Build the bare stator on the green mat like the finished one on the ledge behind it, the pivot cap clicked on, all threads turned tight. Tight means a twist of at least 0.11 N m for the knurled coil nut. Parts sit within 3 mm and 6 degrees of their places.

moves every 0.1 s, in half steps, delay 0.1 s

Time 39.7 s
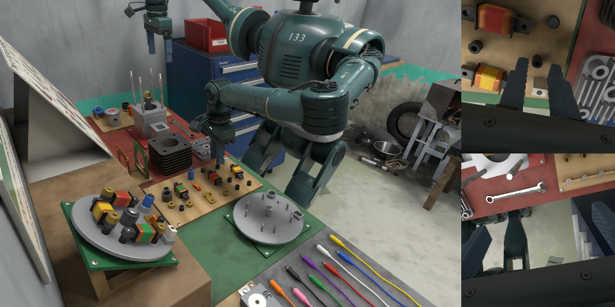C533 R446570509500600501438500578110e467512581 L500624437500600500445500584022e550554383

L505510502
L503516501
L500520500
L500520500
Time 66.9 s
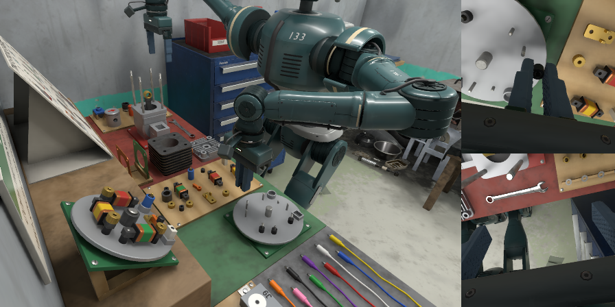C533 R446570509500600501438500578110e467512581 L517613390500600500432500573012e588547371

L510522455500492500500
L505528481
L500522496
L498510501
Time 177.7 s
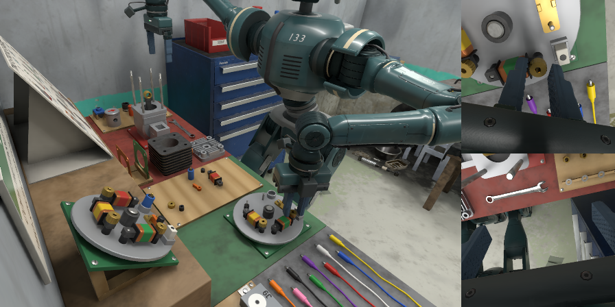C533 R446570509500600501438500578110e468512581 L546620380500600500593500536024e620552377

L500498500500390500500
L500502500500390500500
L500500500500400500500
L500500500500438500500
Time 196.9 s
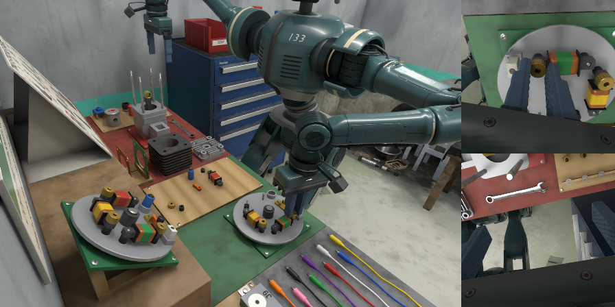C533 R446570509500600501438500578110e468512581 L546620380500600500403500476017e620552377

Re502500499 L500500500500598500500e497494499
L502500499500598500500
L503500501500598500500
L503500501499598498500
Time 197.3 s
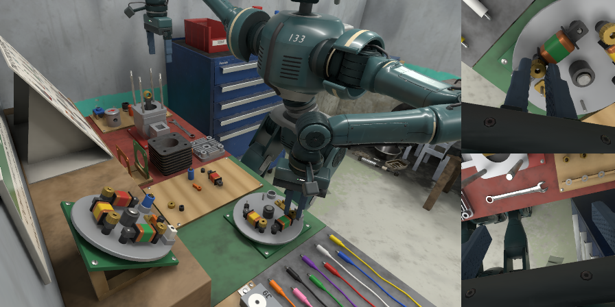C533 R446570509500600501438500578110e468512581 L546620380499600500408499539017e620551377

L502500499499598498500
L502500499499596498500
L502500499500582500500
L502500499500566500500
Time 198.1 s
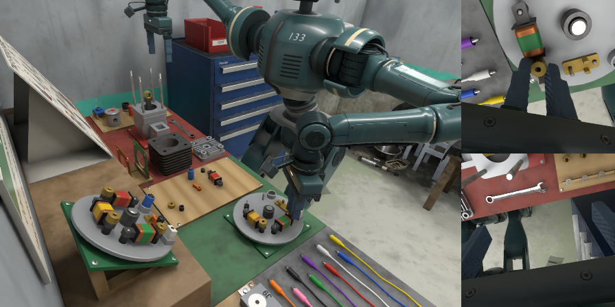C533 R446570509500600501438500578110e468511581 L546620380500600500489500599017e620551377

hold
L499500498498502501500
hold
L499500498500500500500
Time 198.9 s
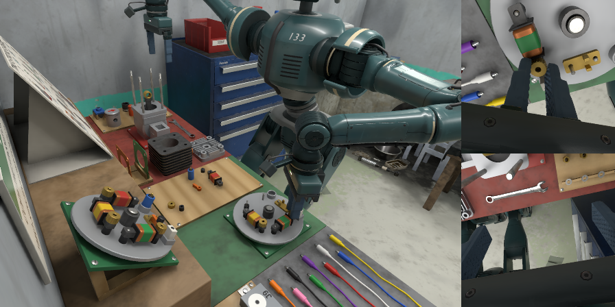C533 R446570509500600501438500578110e468512581 L546620380500600500492500600020e620551377

L500500500
hold
L498498501
L490490502
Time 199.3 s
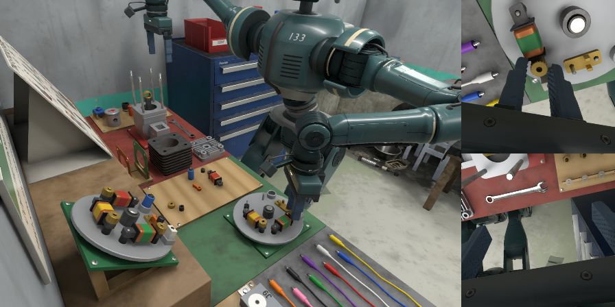C533 R446570509500600501438500578110e468512581 L546620380500600500491500600024e620551377

L475482503500498500500
L447484508500496500500
L419490513500496500500
L402496518500496500500e399490478
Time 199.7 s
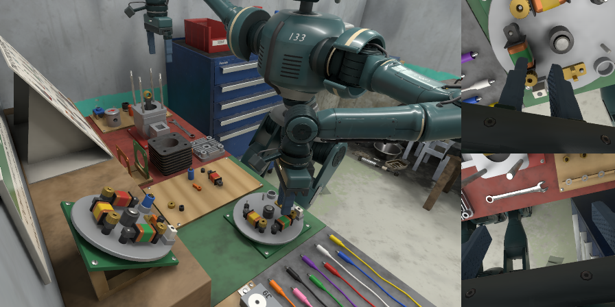C533 R446570509500600501438500578110e468511581 L535617381500600500489500599024e609550373

L395498519500494500500e393488485
L395498517501494502500
L395500517501494502500
L395500519500494500500
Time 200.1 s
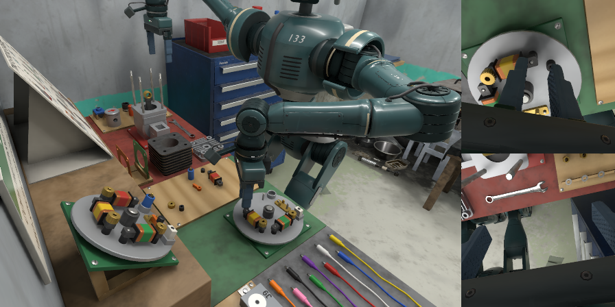C533 R446570509500600501438500578110e468512580 L512617385500600500485500599024e585549371

L395500519500494500500
L395504519501494502500
L399508517499496503500
L413518514499496503500
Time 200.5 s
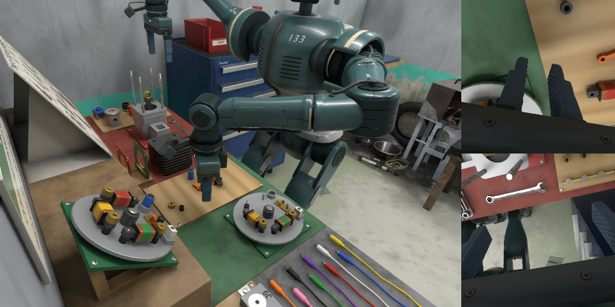C533 R446570509500600501438500578110e468512580 L489617389500600500481500598024e562550377

L433526510500496500500
L463532504
L486530502
L497518499499500503500
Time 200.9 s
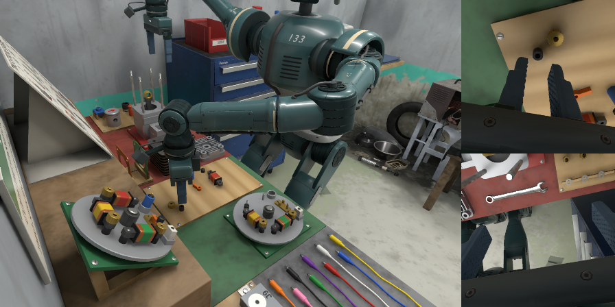C533 R446570509500600501438500578110e468512581 L480624390501600500479500598024e552554382

hold
L500502500
hold
L500500500
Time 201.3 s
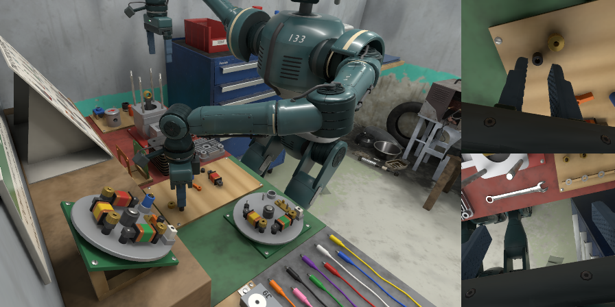C533 R446570509500600501438500578110e468512581 L479625390500600500479500598024e552555381

hold
hold
L499504498
L499510498
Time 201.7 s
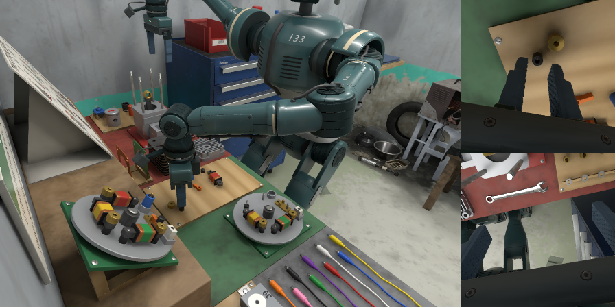C533 R446570509500600501438500578110e468512581 L479625390500600500479500598024e552555381

L500516500
L500520500
L500520500
L500520500
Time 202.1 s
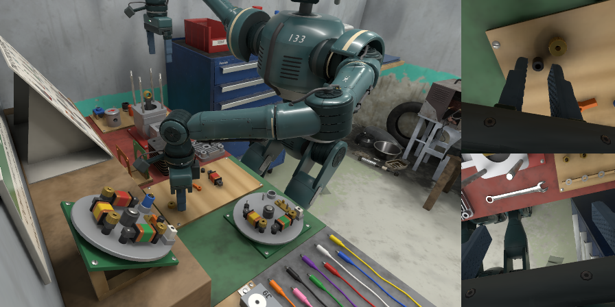C533 R446570509500600501438500578110e468512581 L479629390500600500479500598024e552557382

L500516500
L499510498
hold
hold
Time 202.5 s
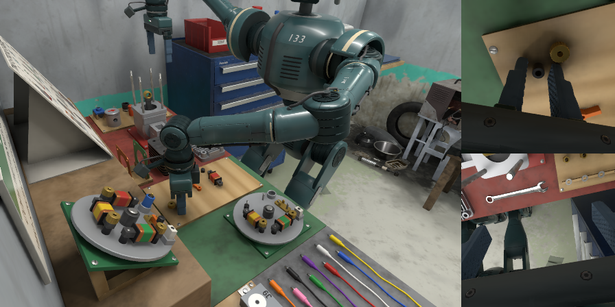C533 R446570509500600501438500578110e468512581 L479631390500600500479500598024e552558382

hold
L501500502500500500476
hold
hold
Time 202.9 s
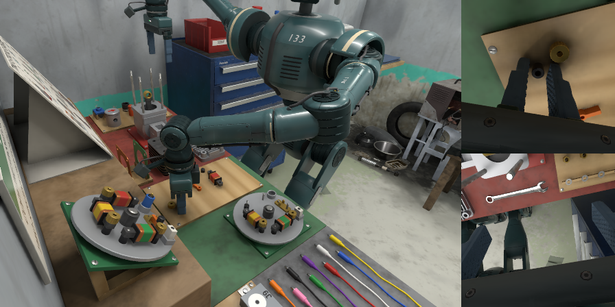C533 R446570509500600501438500578110e468512581 L479631390500600500479500598013e552558382

hold
hold
hold
L500490500
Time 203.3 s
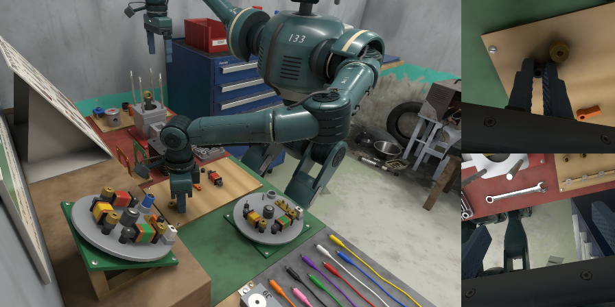C533 R446570509500600501438500578110e468512581 L479631390500600500479500598012e552558382

L500474500
L507454501500498500500
L519436503500494500500e518460486
L539432506500490500500
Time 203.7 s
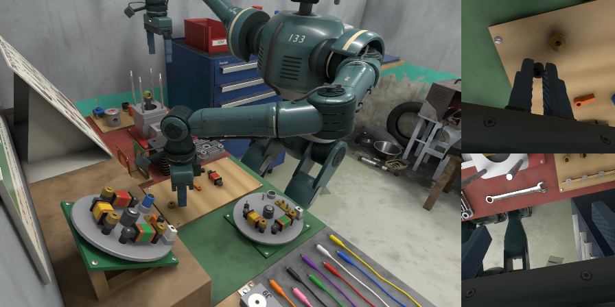C533 R446570509500600501438500578110e468512581 L481622391499600500477500597012e554553380

L567444510499484498500
L587464512502478499500
L596482513502476499500
L598494514499474498500
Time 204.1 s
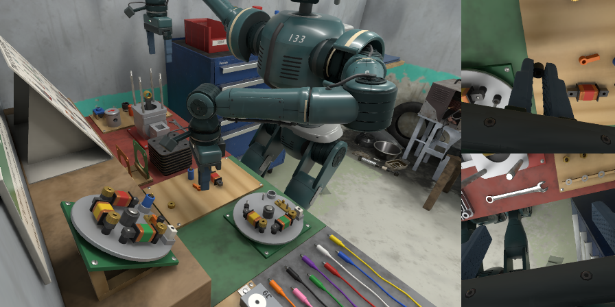C533 R446570509500600501438500578110e468512581 L498613393499600500463500593012e571547374

L601500515499474498500
L601502515502474499500
L598504514502474499500
L587510512499478498500
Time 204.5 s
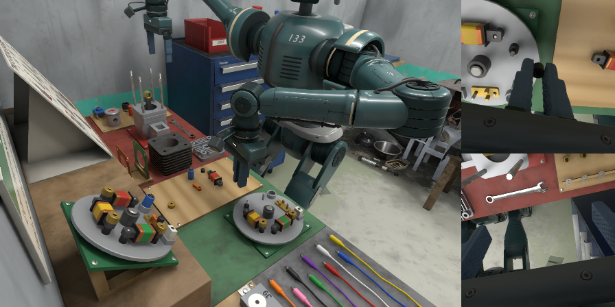C533 R446570509500600501438500578110e468512581 L517613396499600500447500585012e585547371

L572518512499482498500e564502502
L546524507501488497500
L519526503
L504522500
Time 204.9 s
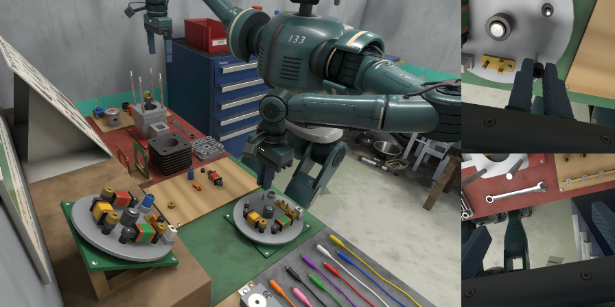C533 R446570509500600501438500578110e468512581 L531617398500600500438500578012e599549372

L500512500
hold
hold
hold
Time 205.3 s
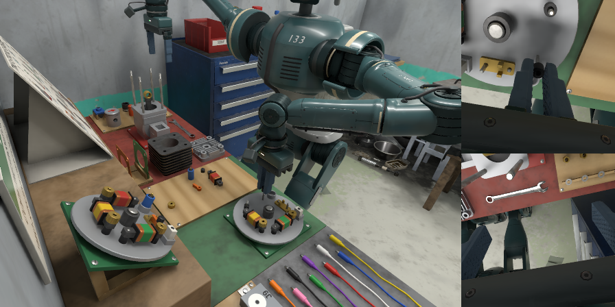C533 R446570509500600501438500578110e468512581 L531619398500600500438500578012e599549372

L500504500
L500508500
L500510500
L500510500
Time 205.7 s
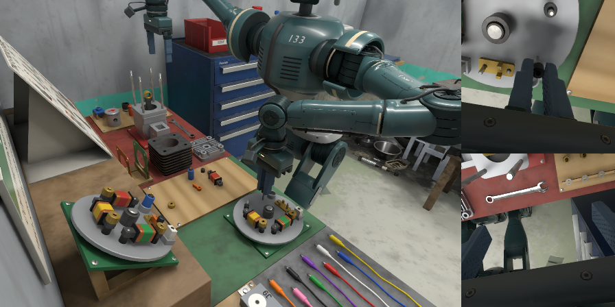C533 R446570509500600501438500578110e468512581 L531620399500600500438500578012e599550372

L500510500
L500512500
L500514500
L500522500
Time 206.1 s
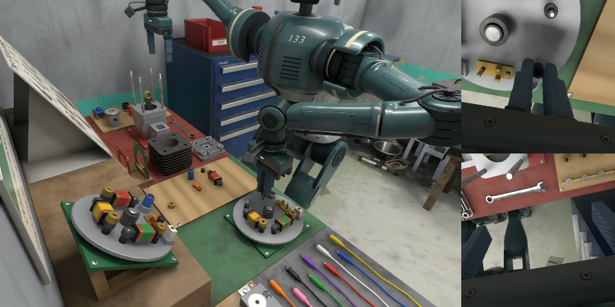C533 R446570509500600501438500578110e468512581 L531622399500600500438500578012e599551371

L499520498
L500514500
L500512500
L500508500
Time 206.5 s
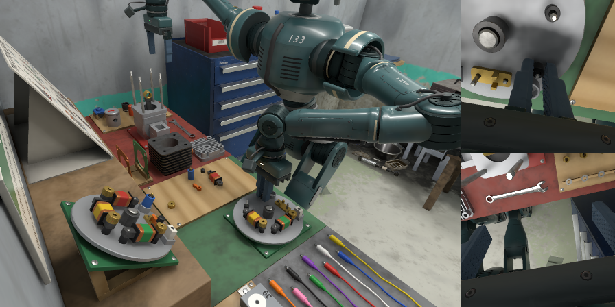C533 R446570509500600501438500578110e468512581 L531626399500600500438500578012e598552371

hold
hold
L500500500500498500519
hold
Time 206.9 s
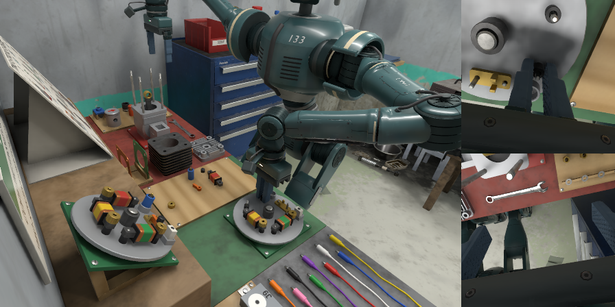C533 R446570509500600501438500578110e468512581 L531626399500600500437500578012e598552371

hold
hold
hold
hold
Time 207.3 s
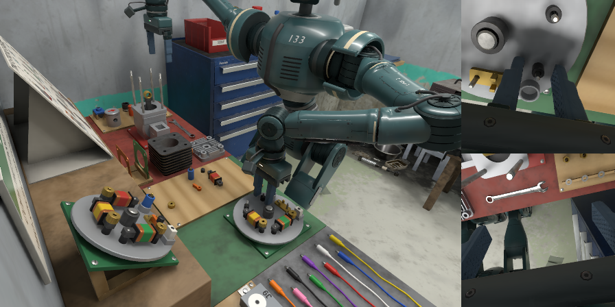C533 R446570509500600501438500578110e468512581 L531626399500600500437500578031e598552371

L500490500
L500474500
L490466506500488500500
L471468520500462500500
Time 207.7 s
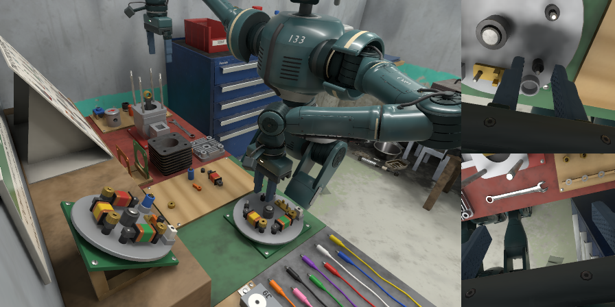C533 R446570509500600501438500578110e468512580 L530622399500600500434500576031e598551371

L453476534500438500500
L440486544500422500500e422494499
Re496500501 L435496548500416500500e413494505
L433500549500412500500e413500509
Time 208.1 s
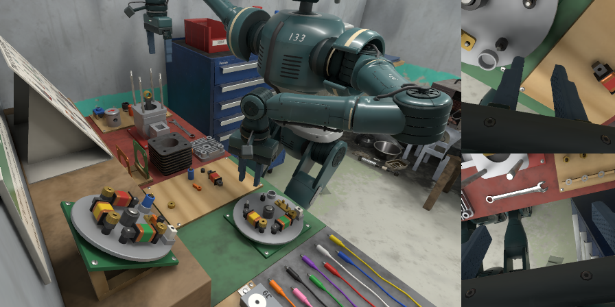C533 R446569509500600500438500578110e467512581 L518618408500600500405500531031e582549372

L433502547500412500500e418506516
L434502546501412502500e423506518
L442508543501420502500e431510521
L450514535501432502500e442508521
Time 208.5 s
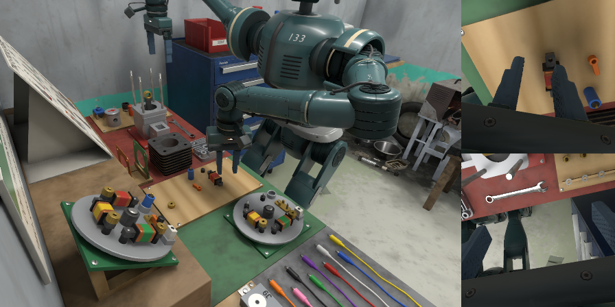C533 R446570509500600501438500578110e467512581 L505619417500600500404500474031e568551375

L465522525500452500500
L482524514500476500500
L495522504500492500500
hold
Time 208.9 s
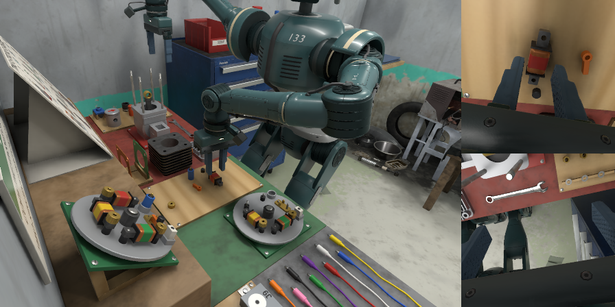C533 R446570509500600501438500578110e468512581 L499624421501600500415500447031e558553378

hold
L500500500501500502500
hold
hold
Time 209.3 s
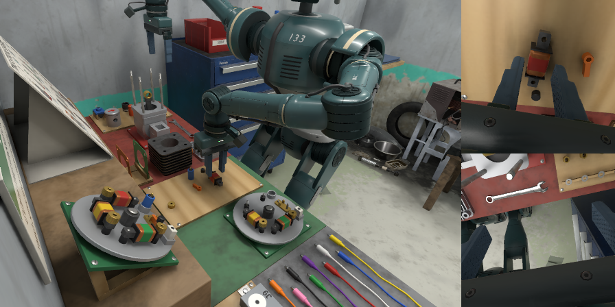C533 R446570509500600501438500578110e467512581 L499624421500600500416500446031e559554378

L500504500
L500510500500498500500
L500516500
L500518500
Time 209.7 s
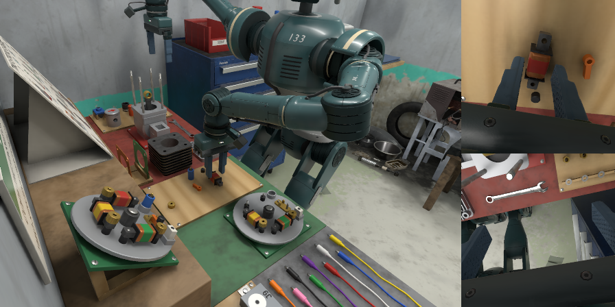C533 R446570509500600501438500578110e467512581 L499626421500600500416500445031e559555378

L498516501
L498516501
L500514500
L502508499
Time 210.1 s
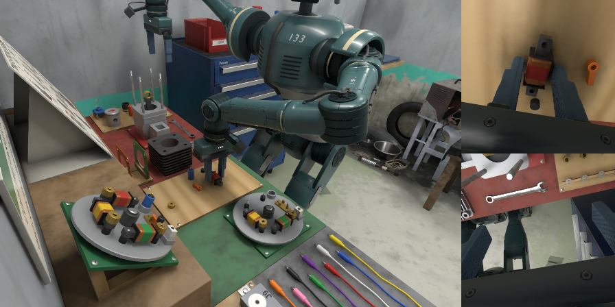C533 R446570509500600501438500578110e467512581 L499630421500600500416500445031e558556379

L500504500
L500502500
hold
hold
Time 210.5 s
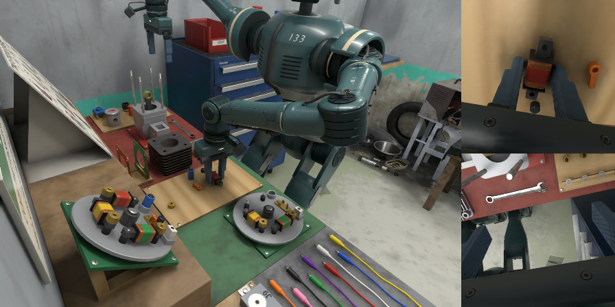C533 R446570509500600501438500578110e467512581 L499630421500600500416500446031e558557379

L500500500500500500469
hold
hold
hold
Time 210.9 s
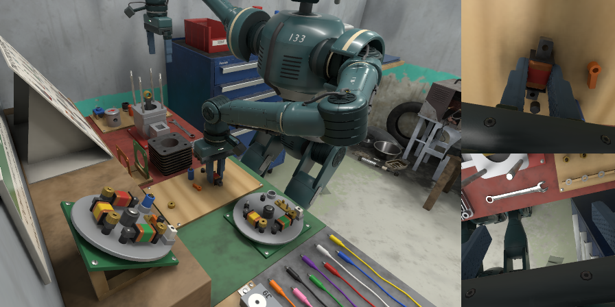C533 R446570509500600501438500578110e467512581 L499630421500600500416500446021e558557379

L500490500
L502470499500502500500
L508448493500512500500
L517430482500528500500
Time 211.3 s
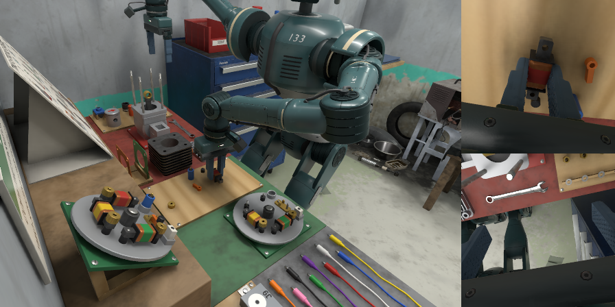C533 R446570509500600501438500578110e467512581 L499626421500600500415500447021e559555378

L530432468500550500500
L546450453500572500500
L556472445499586498500
L560488439499594498500e579488483
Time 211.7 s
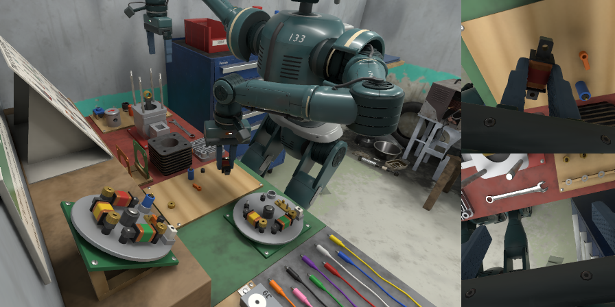C533 R446570509500600501438500578110e467512581 L507614413500600500401500488021e569549374

Re500500500 L560496439500594500500e583494486
L560500439500594500500e582502490
L555506443498588501500e574502496
L546514453497576499500e562508499
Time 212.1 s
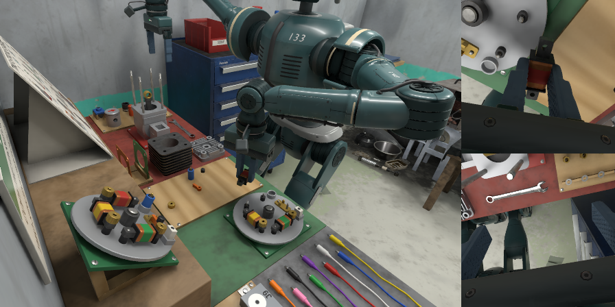C533 R446569509500600501438500578110e467512581 L520613400500600500416500555021e587548371

L530518468499552498500e541508501
Re502498499 L514528486500524500500e513508501
L501524497500506500500
L498512501
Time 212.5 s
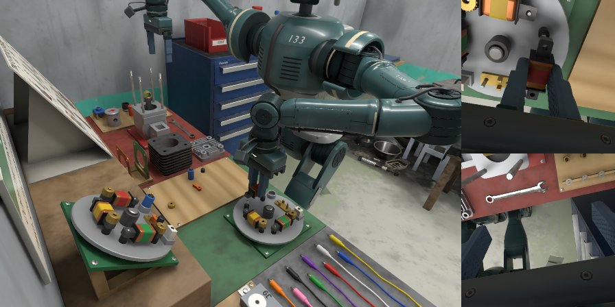C533 R446569509500600501438500578110e468512581 L526618394500600500438500578021e596550371

hold
hold
hold
L502502499
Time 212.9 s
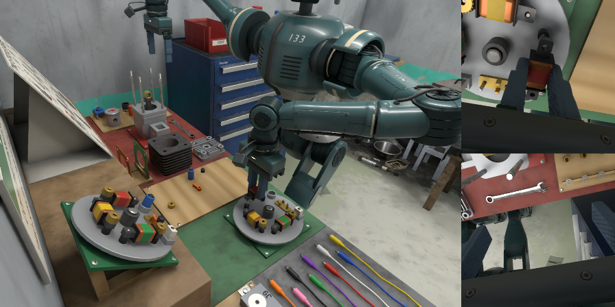C533 R446570509500600501438500578110e468512581 L525619394500600500438500578021e596550371

L502506499
L502510499
L500510500
L500510500
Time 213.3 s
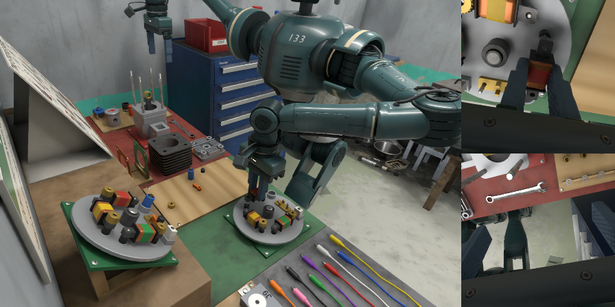C533 R446570509500600501438500578110e468512581 L526621394500600500438500578021e596551371

L500508500
L500506500
hold
hold
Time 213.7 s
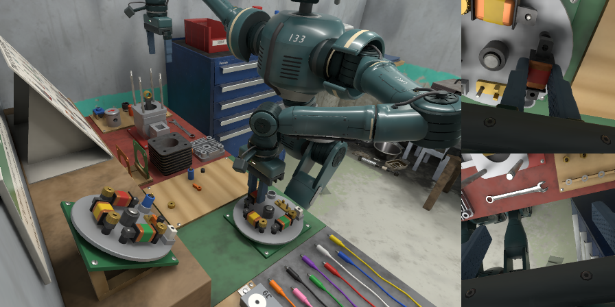C533 R446570509500600501438500578110e468512581 L526622394500600500438500578021e595551371

hold
L500506500
L500512500
L500510500
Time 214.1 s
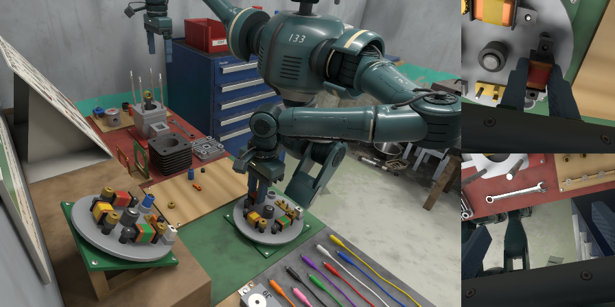C533 R446570509500600501438500578110e468512581 L526624394500600500438500578021e595552371

L500506500
hold
hold
hold
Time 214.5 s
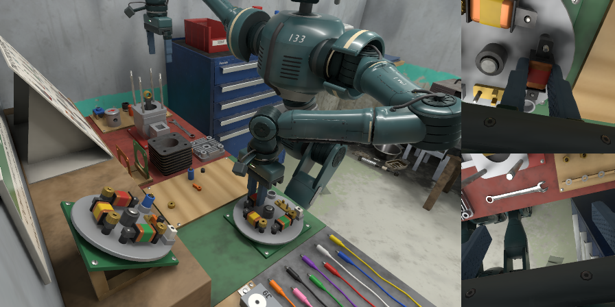C533 R446570509500600501438500578110e468512581 L526624394500600500438500578021e595552371

L500500500500500500510
L500500500500500500506
hold
hold
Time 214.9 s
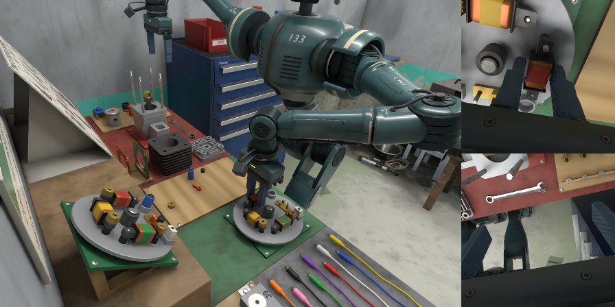C533 R446570509500600501438500578110e468512581 L526624394500600500438500578027e595552371

L500490500
L500472500
L480464499500486500500
L448468499500460500500
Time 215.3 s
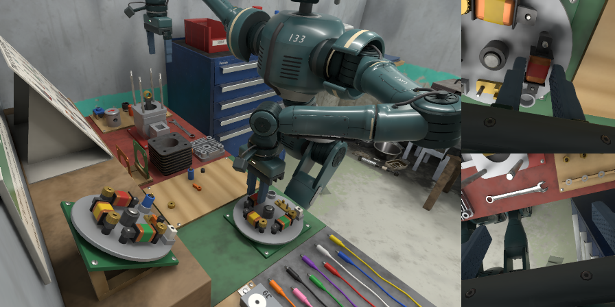C533 R446570509500600501438500578110e468512581 L524620394500600500434500575027e594551371

L418480499500436500500
L398490498500422500500
L392496500502418499500e396496516
L392498499500416500500
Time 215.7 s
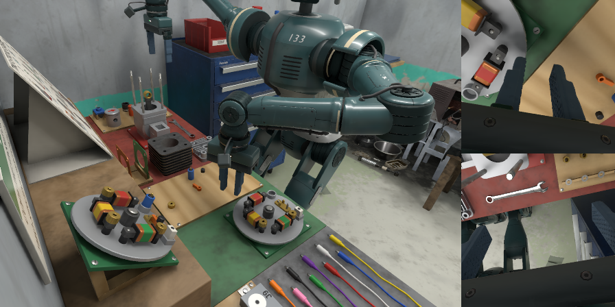C533 R446570509500600501438500578110e468512581 L506617394500600500407500538027e580550372

L393502498500416500500
L393506498501416502500
L402512498501422502500
L418522499498436501500
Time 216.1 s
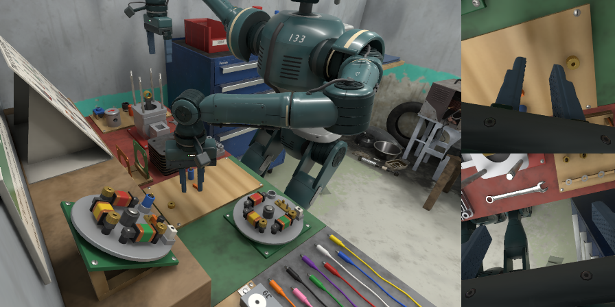C533 R446570509500600501438500578110e468512581 L483618393501600501403501475027e558551378

L443530497498456501500
L471532497499476503500
L490526497
hold
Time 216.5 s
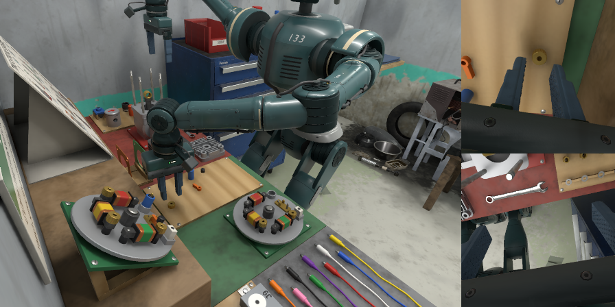C533 R446570509500600501438500578110e468512581 L473624393500600500414500449027e546555385

L500502500500500500500
hold
hold
L500506500
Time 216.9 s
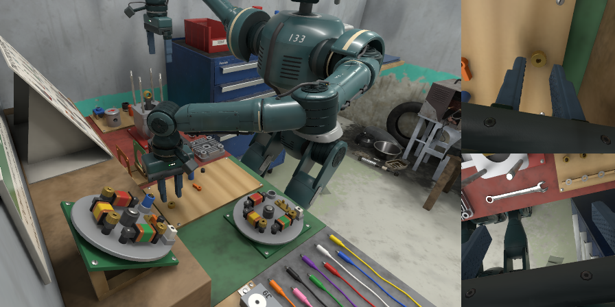C533 R446570509500600501438500578110e468512581 L473624393500600500414500449027e546556386

L499512498500502500500
L499516498
L500518500
L500518500
